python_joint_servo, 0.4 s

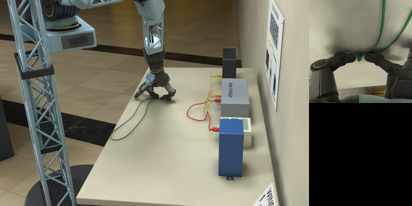R joints 66 73 38 132 -130 23 -51, 475 -104 789, 21 27 -94, -68 73 6, 21, tips 0 -23 157, 30 124 157, 0 20 160, -30 125 157. Torso joints 652. Base. Camera -224 -1783 1579, 33 85 -41, 92 -39 -5
arm.servo_j([1.157, 1.267, 0.671, 2.311, -2.271, 0.399, -0.884])
arm.gripper.move(0.021)
arm.move_thumb(0.000, -0.023, 0.157)
arm.move_index(0.030, 0.124, 0.157)
arm.move_middle(0.000, 0.020, 0.160)
arm.move_ring(-0.030, 0.125, 0.157)
torso.move(0.652)
base.move(0.000, 0.000, 0.000)

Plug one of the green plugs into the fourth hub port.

arm.servo_j([1.162, 1.270, 0.671, 2.313, -2.277, 0.403, -0.884])
arm.gripper.move(0.020)
arm.move_index(0.030, 0.125, 0.157)
base.move(0.000, 0.000, -0.001)
